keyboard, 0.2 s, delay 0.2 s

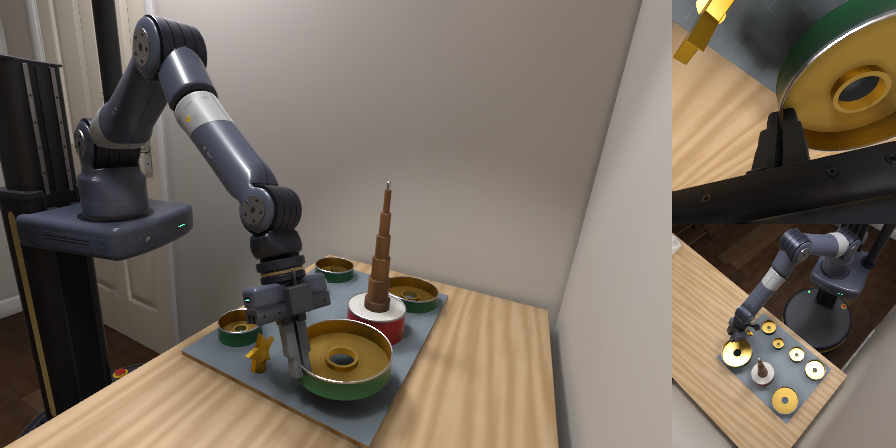R -32 329 409, 24 91 -35, 82 0 57, 3. Camera 1177, 2 28 96, 100 -6 0

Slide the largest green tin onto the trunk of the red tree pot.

> d8 r58 s1 q6 x3
